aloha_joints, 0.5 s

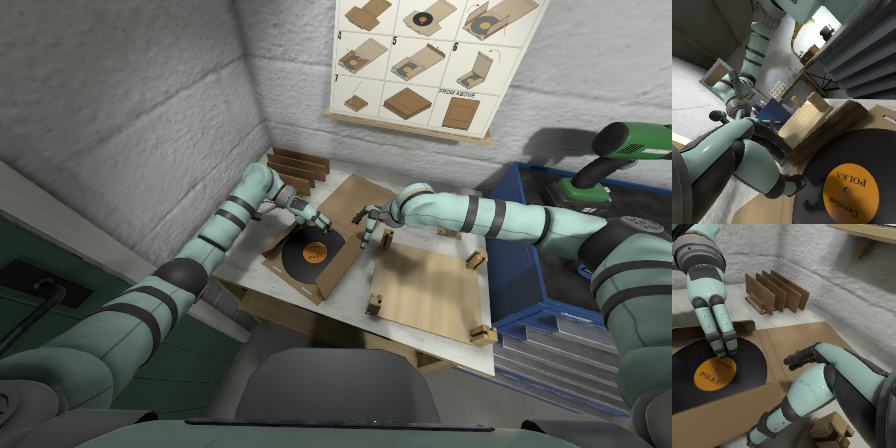R joints 61 51 -71 108 70 -56 94, 460 -55 90, -25 44 -86, 97 15 -20, 81, tips 13 -11 103, 18 88 104, 4 89 106. L joints 45 20 -21 66 131 -114 -45, 463 56 84, -16 -38 -91, 35 84 -41, 31, tips 13 -18 104, 18 -61 105, 4 -62 105. Torso joints 293. Base. Head 1 49. Camera 111 1 593, 60 1 -80, 2 -100 0
[0.783, 0.341, -0.368, 1.157, 2.286, -1.991, -0.791, 0.39, 0.013, -0.018, 0.104, 0.018, -0.061, 0.105, 0.004, -0.062, 0.105, 1.070, 0.890, -1.239, 1.881, 1.220, -0.975, 1.637, 1.00, 0.013, -0.011, 0.103, 0.018, 0.088, 0.104, 0.004, 0.089, 0.106, 0.293, 0.000, 0.000, 0.000, 0.018, 0.849]

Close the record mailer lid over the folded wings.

[0.746, 0.285, -0.372, 1.155, 2.312, -1.981, -0.828, 0.43, 0.013, -0.016, 0.104, 0.018, -0.063, 0.105, 0.004, -0.062, 0.106, 1.062, 0.920, -1.199, 1.824, 1.343, -1.018, 1.894, 1.00, 0.013, -0.010, 0.104, 0.018, 0.089, 0.105, 0.004, 0.090, 0.106, 0.293, 0.000, 0.000, 0.000, 0.019, 0.849]
